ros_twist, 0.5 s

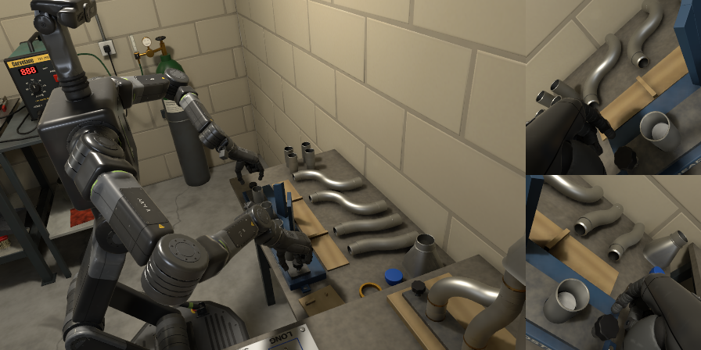R 414 -294 69, 0 0 -100, 100 0 0, 32, tips 15 14 124, 15 80 125, 6 43 74, -10 40 66, -21 39 60. L 414 143 92, -1 0 -100, -100 8 1, 32, tips 15 -14 124, 15 -79 125, 7 -43 74, -10 -40 66, -22 -40 59. Base. Camera 181 -1060 876, 19 82 -53, 94 -31 -13

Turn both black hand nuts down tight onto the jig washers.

right_twist: {linear: {x: -0.001, y: 0.001, z: 0.000}, angular: {x: 0.00, y: 0.00, z: 0.00}}
right_gripper: {position: 0.032}
right_thumb: {thumb_x: 0.000, thumb_y: 0.000, thumb_z: 0.000}
right_index: {index_x: 0.000, index_y: 0.000, index_z: 0.000}
right_middle: {middle_x: 0.000, middle_y: 0.000, middle_z: 0.000}
right_ring: {ring_x: 0.000, ring_y: 0.000, ring_z: 0.000}
right_little: {little_x: 0.000, little_y: 0.000, little_z: 0.000}
left_twist: {linear: {x: -0.001, y: 0.000, z: -0.034}, angular: {x: 0.01, y: -0.02, z: 0.12}}
left_gripper: {position: 0.032}
left_thumb: {thumb_x: 0.000, thumb_y: 0.000, thumb_z: 0.000}
left_index: {index_x: 0.000, index_y: 0.000, index_z: 0.000}
left_middle: {middle_x: 0.000, middle_y: 0.000, middle_z: 0.000}
left_ring: {ring_x: 0.000, ring_y: 0.000, ring_z: 0.000}
left_little: {little_x: 0.000, little_y: 0.000, little_z: 0.000}
cmd_vel: {linear: {x: 0.000, y: 0.000}, angular: {z: 0.000}}
